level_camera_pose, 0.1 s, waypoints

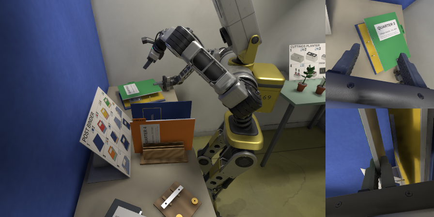R -74 668 1233, -93 1 -36, 1 100 1, 7. L -96 383 981, -53 75 39, 23 -31 92, 70. Base. Camera 1540, -1 59 81, 100 2 0
R482667558407501464501600501007 L476596495447575539523469592070 B500500500

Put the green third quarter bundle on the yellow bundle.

R485668553407499464499600501000
